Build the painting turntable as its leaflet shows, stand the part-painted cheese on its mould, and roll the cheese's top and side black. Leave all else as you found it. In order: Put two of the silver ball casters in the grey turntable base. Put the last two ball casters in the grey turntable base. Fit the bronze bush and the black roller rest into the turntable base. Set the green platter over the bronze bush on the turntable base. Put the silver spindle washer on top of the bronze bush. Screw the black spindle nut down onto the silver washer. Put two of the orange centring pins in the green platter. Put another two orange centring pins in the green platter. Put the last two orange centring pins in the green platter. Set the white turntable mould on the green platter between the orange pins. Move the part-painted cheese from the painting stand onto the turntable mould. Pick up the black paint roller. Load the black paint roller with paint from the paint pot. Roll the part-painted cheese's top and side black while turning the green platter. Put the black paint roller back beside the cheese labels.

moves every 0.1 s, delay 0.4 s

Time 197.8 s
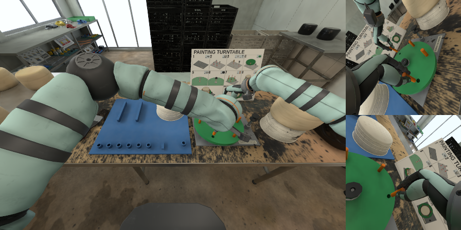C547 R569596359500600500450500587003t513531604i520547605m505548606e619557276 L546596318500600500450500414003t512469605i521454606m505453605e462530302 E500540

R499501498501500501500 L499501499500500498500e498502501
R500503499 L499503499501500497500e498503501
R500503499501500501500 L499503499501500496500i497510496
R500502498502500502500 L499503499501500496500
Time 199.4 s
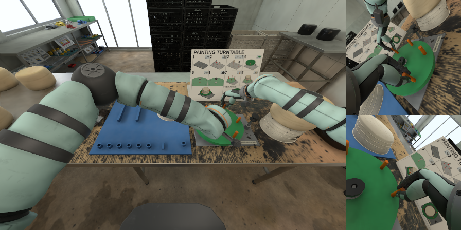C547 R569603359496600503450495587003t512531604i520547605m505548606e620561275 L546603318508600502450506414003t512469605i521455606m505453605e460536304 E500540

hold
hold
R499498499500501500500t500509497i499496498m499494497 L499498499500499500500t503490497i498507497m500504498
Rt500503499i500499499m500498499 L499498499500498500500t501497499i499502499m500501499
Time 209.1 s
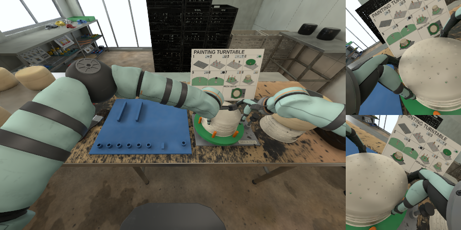C547 R574598339470595503510500600072t505497604i516584605m505580605e631551255 L541598339530595503509500400073t506504604i517416604m505419605e459533304 E500540

R502498497t507503501i503497501m500501500 L495498497t507499501i503502501m500499500
R507498497t507496500i503501501m500506500 L490498495t507503500i503498501m500495500
R510498496t505492499i502505500m500509500 L487498495t505506499i502496500m500493500
R511497496i501506499m500508500 L486497496i501496499m500494500
R507492497 L491492497
R502486499 L496486499t500502500e499490498
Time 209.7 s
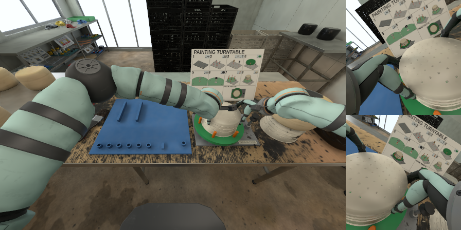C547 R576598338469595503510500600069t509499605i518583605m505579605e632549254 L539598338531595503509500400073t510504604i518416605m505418605e457533304 E500540

R499481499 L498481500
R497477499500501501500 L498477500500500498500
R493478499501504508500 L494478501499498490500
R490481499503507516500 L490482503499496482500
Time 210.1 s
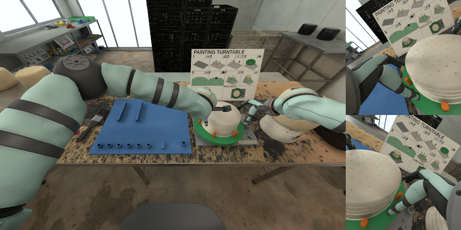C547 R580596338469595503509500600080t512491604i520586605m505588605e633546251 L536596337531595503509500400080t513509603i519415605m505412605e453530304 E500540

R487487499503509520500 L488486504498495478500
R485491499503510522500 L488488504498495476500
R485487499504511522500 L489484504498495477500
R486480499504511522500e501494493 L490477503498495478500
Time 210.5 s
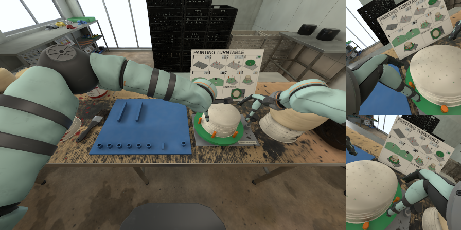C547 R578589338464593505512500599080t512491604i520586605m505588605e632544251 L535589338537593503510499401080t513510603i519415606m505412605e449527304 E500540

R486473499504510522500 L490472503499495479500
R484469498504510522500 L491470503499496479500
R484467498504511522500 L491469503498496478500e475526497
R484468499504511522500 L490469503498495478500e480538498
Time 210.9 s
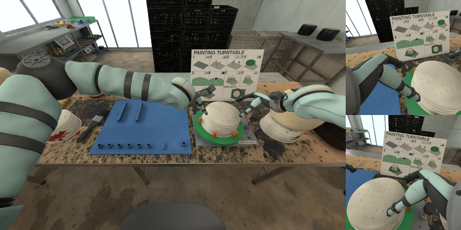C547 R572583338439577517527501596080t512491604i520586605m505588605e634542246 L531582340566575504516491402080t513510604i519415606m505412605e434533305 E500540

R483468500504511523500 L490470503499495479500e484542497
R483469500504510523500 L491473503499496479500e490544496
R483472499504510522500e498548514 L492476504499496478500e495547494
R483477499504511522500e492568521 L493480503499495478500e501552493
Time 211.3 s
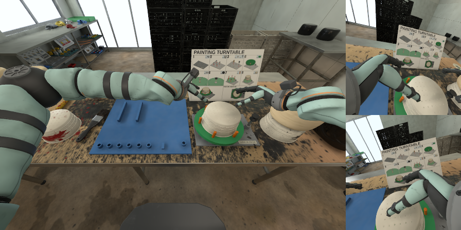C547 R564568339419548534543508590080t512491604i520586605m505588605e634541244 L528567342588548509519482404080t513510604i519415606m505412605e420544303 E500540

R484486499504511523500e481581525 L492488503498495478500e507558490
R483496500504511523500e467588526 L492495503498495478500e512564485
R481500500504511522500e452588524 L492499504499495478500e519565479
R482500499504510520500e441580519 L493501503499495479500e523559476
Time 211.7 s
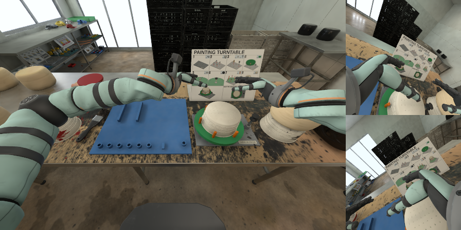C547 R558556340415522547551517584080t512491604i520586605m505588605e634552247 L525556344597522513519475405080t513510604i519415606m505412605e417558302 E500540

R488500499502506513500e457550511 L495501501500497487500e517537483
Re482518504 L498500499500499495500e508514493
R498498498501501501500
hold
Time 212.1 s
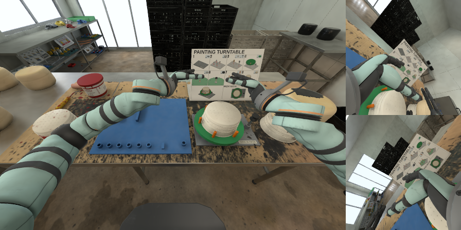C547 R551552340422491561556531577080t512491604i520586605m505588605e621587257 L522552346598492520516466407080t513510604i519415606m505412605e421582296 E500540

hold
hold
hold
R498499499
